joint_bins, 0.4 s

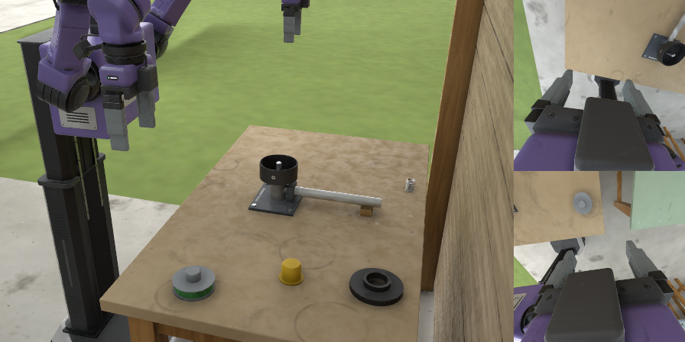R joints 158 9 -49 73 43 -103 -18, 411 -567 1230, 0 0 -100, 0 -100 0, 94. L joints 152 21 32 75 4 -110 58, 532 225 1231, 1 0 -100, 0 -100 0, 94. Torso joints 765. Base. Camera 828 -1352 1583, -22 87 -44, 97 25 0

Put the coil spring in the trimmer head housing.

131 127 127 131 127 129 126 255 131 129 128 131 128 129 129 255 128 210 124 106
